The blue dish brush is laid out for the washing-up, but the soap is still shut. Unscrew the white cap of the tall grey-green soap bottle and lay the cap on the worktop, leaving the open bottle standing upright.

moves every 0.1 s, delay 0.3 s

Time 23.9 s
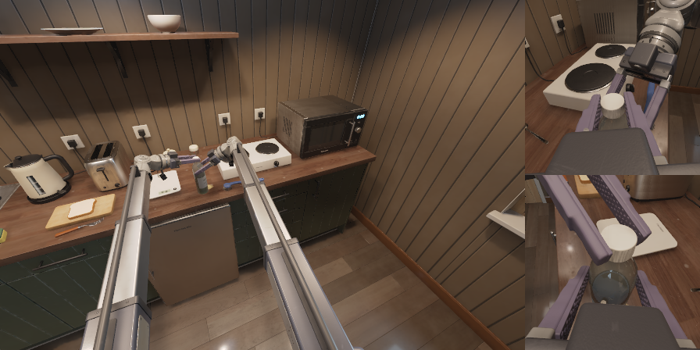C537 R415656469418557493492500600058e474620449 L419639471564530571574500433028e390620401

L497499500500467500500
L498499499500473500500
L498499499500478500500
L499499499500482500500
L499499499500484500500
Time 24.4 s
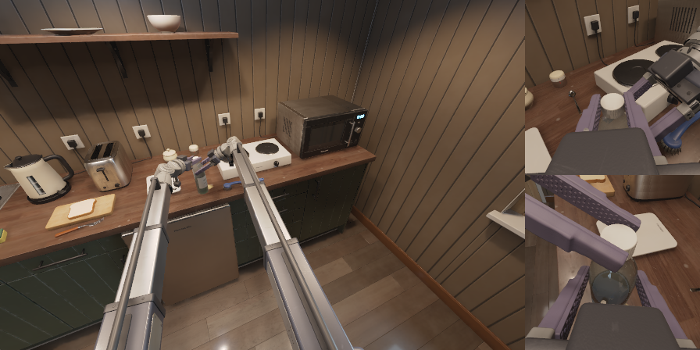C537 R415656469418557493492500600058e474620449 L418639472513530595599500487028e418620388

L499498499500485500500
L499497498501486500500
L500496498501487500500
L500495499502487500500
L500495499502489500500
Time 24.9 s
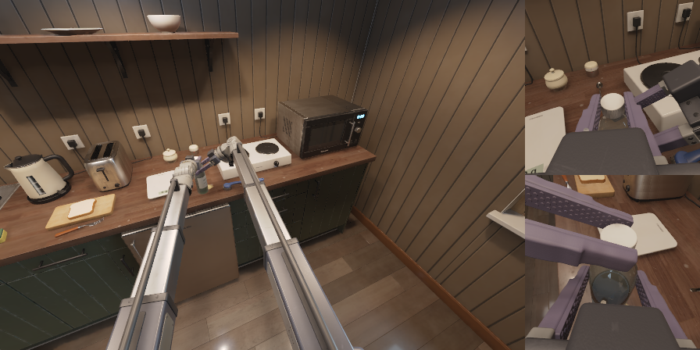C537 R415656469418557493492500600058e474620449 L417639472484529594599500517028e432620388

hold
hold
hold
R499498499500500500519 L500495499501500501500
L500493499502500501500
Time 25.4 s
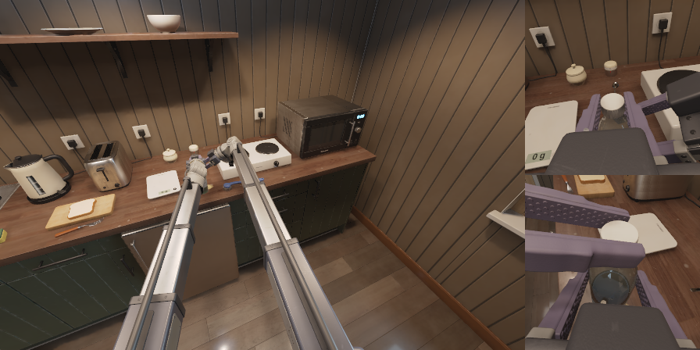C537 R415656469418557493492500600058e474620449 L417638472468528591594500533028e439620390

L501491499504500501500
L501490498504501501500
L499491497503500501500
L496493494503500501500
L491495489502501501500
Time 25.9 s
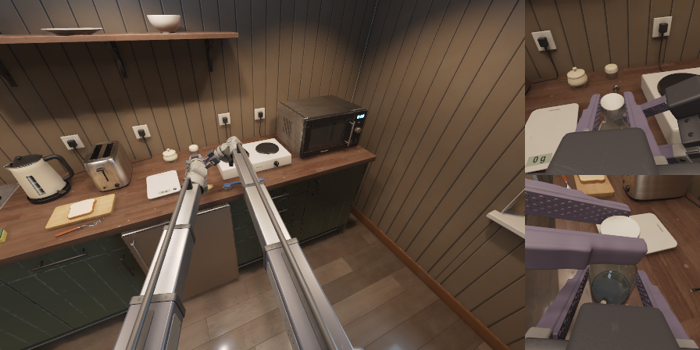C537 R415656469418557493492500600070e474620449 L417636472468524592594500533028e439620389

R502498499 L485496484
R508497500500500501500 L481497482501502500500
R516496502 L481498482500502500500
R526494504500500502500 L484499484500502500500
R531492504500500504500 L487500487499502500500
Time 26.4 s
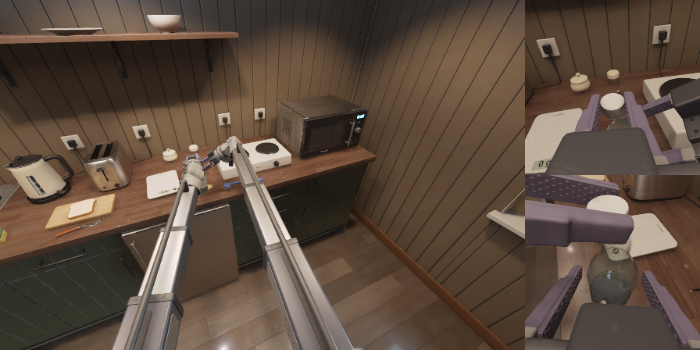C537 R415656469418557493492500600077e475620449 L413634468469521593595500532030e434620383

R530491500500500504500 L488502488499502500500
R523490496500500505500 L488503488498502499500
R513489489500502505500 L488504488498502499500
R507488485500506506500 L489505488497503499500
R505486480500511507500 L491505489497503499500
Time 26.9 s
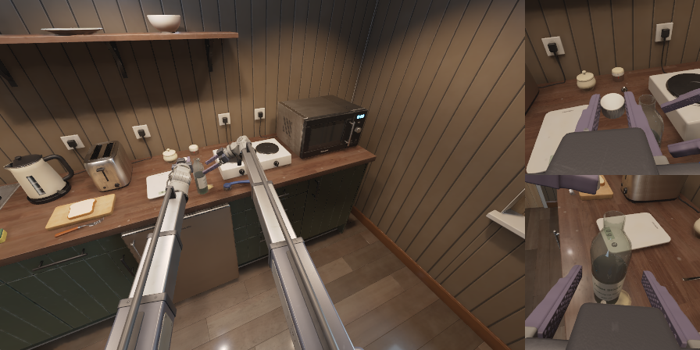C537 R429653471415552493492500600077e488620450 L405635460473523594596500528029e426620377

R507484479500516508500 L491505490497502499500
R511482477501520508500 L493504491497501500500
R516481477501523509500 L494504492498501500500
R522480477502525509500 L496502494498501500500
R526480478503525509500 L497501496
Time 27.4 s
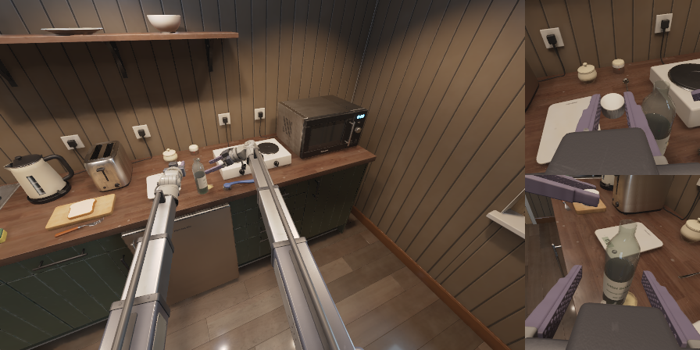C537 R432647463410543508509500600077e495620430 L400638456477527593597500524028e420620373

R531481479504525508500
R535482479504524507500 L499500498
R535484480504522506500
R532486482504519505500 L500499499
R524489486503514504500
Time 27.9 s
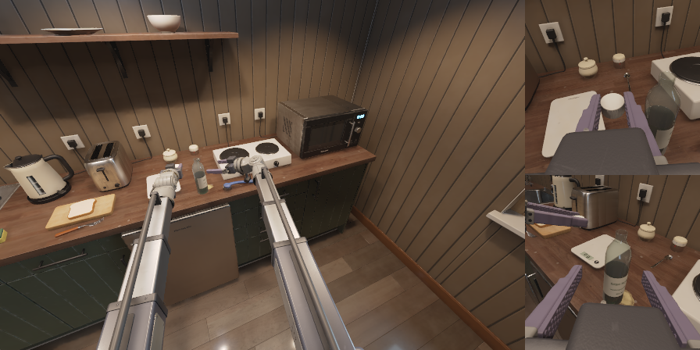C537 R445639453417529547550500587077e503620395 L399639454478530593597500523028e418620372

R517492490502509502500
R508496495501505501500
hold
hold
hold
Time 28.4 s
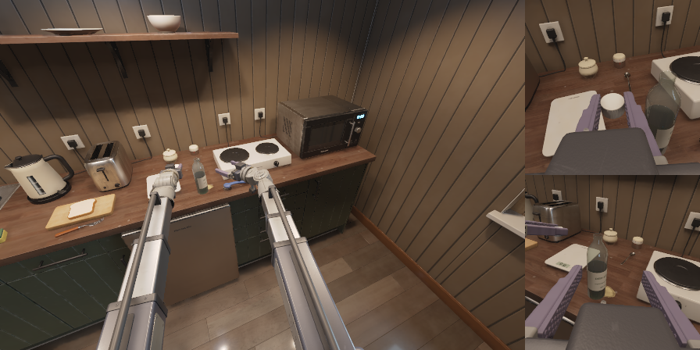C537 R458634446430521568570500571077e507620378 L399639454478530593597500523028e418620372

hold
hold
hold
R500499500 L499499500
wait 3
R499499499
R499501499e500503500 L500502499e499503499
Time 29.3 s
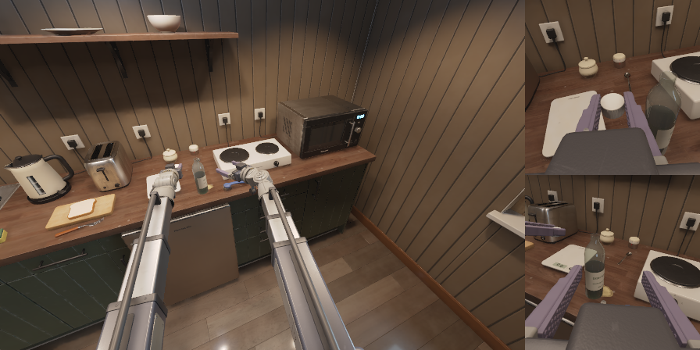C537 R458634446431521569571500571077e507620378 L398639454478530593597500523028e418620372

R500506499e500508500 L500507499e499508499
R500513499e500514500 L500513499e499514500
R500518500e500519500 L500518499e499519500
R500523500e500522501 L500524499e499522500
R500528499e500524501 L500528500e499524501
R500529499e500524501 L500529500e499524502
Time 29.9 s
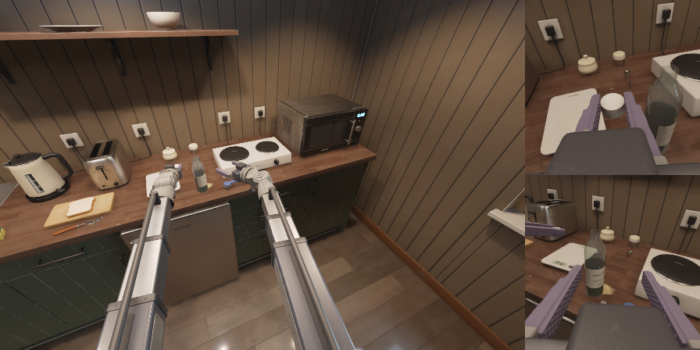C537 R458634446431521569571500571077e506620378 L398639454478530593597500523028e418620372

R500528499e500524501 L500528499e499524501
R500526499e500524500 L500526499e499524500
R500524499e500524500 L500524499502500500500e499524500
R500525499e500524500 L500525499e499524500
R500525500e500524501 L500526499e499524500
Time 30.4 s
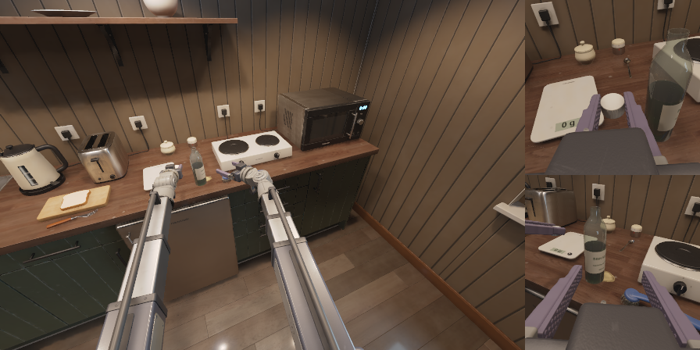C537 R458635446431523569571500571077e506620378 L398640454478531592597500523028e418620372

R500525499e500524501 L500525500e499524500
R500526499e500524500 L500526500e499524501
R500525499e500524500 L500525499e499524500
R500525500e500524501 L500525499e500524500
R500525500e500524500 L500525499e499524500
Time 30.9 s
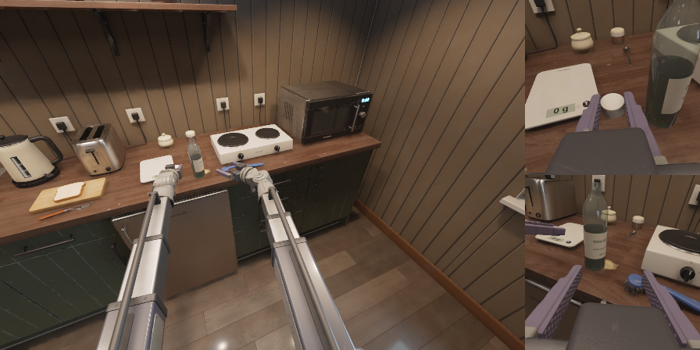C537 R458635446431522569571500571077e506620378 L398640454478531592597500523028e418620372

R500525499e500524500 L500525500e499524500
R500525499e500524500 L500525499e499524500
R500525499e500524500 L500525499e500524500
R500523499e500524500 L500523499e500524499
R500518499e501523500 L500518500e500523499
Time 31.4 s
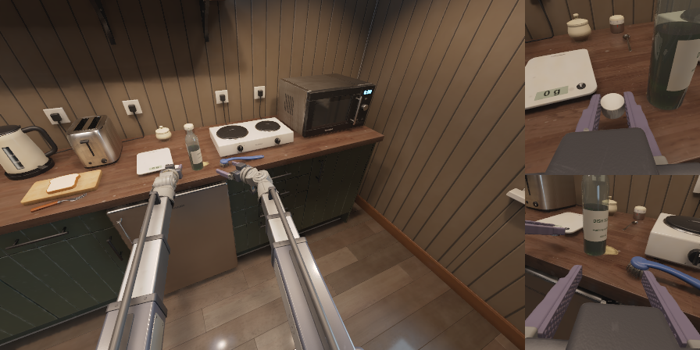C537 R458634446431522569571500571077e506620378 L398640454478531592597500523028e418620372

R500511500e501516500 L500511500e500516499
R500504500 L500504499
hold
hold
hold
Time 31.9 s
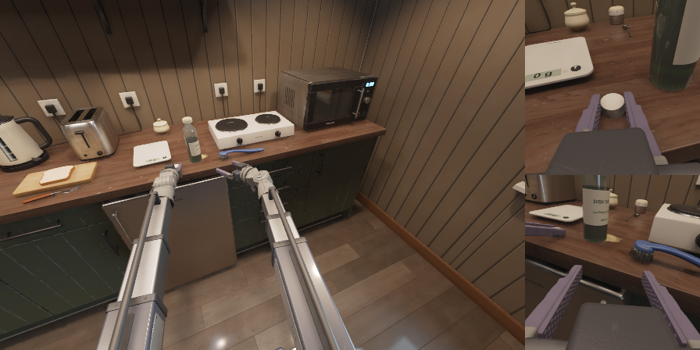C537 R458633446431521569571500571077e506620378 L398639455478529593597500523028e418620372

R500499499 L500499500500500500514
hold
hold
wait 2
L500499499
hold
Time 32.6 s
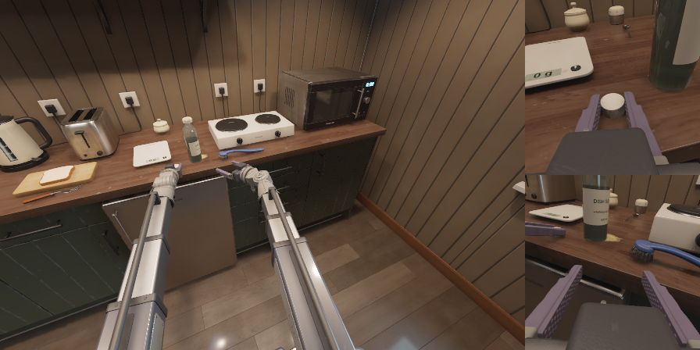C537 R458634446431521569571500571077e506620378 L398639455478530593597500523038e418620372

L501495495502500501500
L502489490505500501500
L504482483508500502500
L505477478510500502500
L506477474510500503500
L506480472509500502500
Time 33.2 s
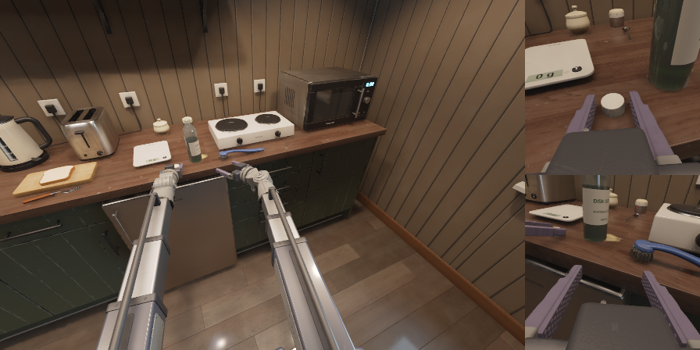C537 R458634446431521569571500571077e507620378 L399637452478526594597500523042e419620368

L505486476506500501500
L504493481
L503498490
L501499496
hold
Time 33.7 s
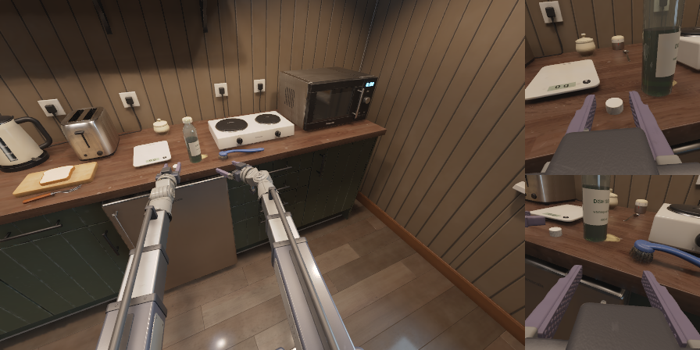C537 R458634446431521569571500571077e506620378 L402628440477512597597500523042e422620355

hold
hold
hold
hold
hold
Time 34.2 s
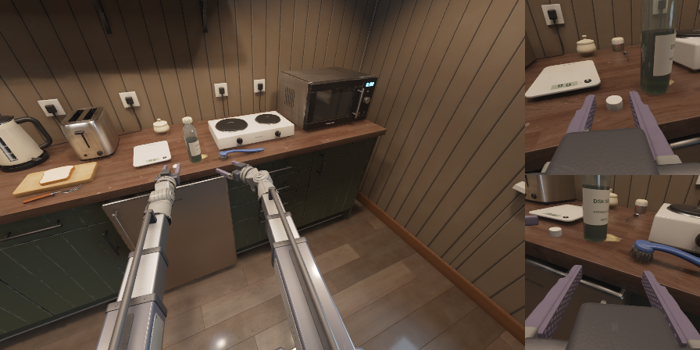C537 R458634446431521569571500571077e506620378 L402628439477512597597500523042e422620354

hold
hold
hold
hold
hold
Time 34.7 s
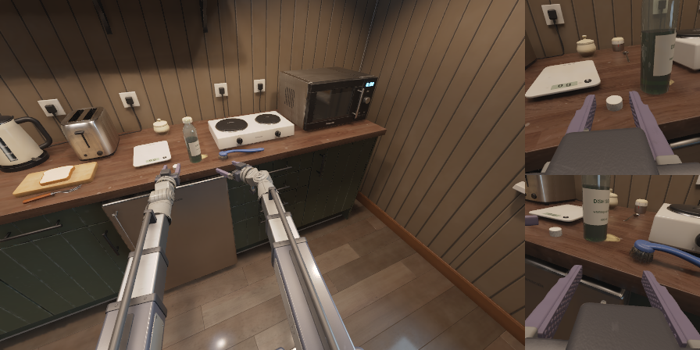C537 R458634446431521569571500571077e506620378 L402628439477512597597500523042e422620354

done
